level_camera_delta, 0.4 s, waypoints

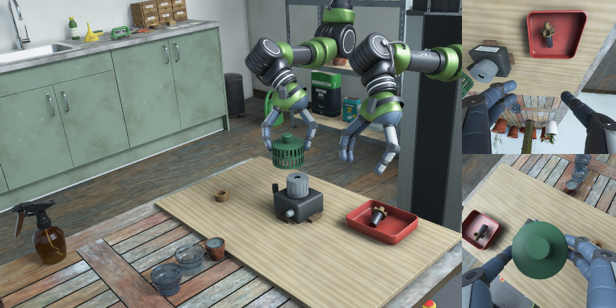R 99 442 1039, -13 87 -48, -97 0 25, 71, tips 0 -44 145, 12 44 147, -12 44 146. L 245 436 897, -37 90 -24, 58 2 -82, 70, tips 0 44 146, 12 -43 147, -12 -43 147. Camera 1381, -4 40 92, 100 10 0

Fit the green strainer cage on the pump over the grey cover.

R514525460498479501485t500538490i500469494m500468493 L538492472494498500501t500500500i500500500
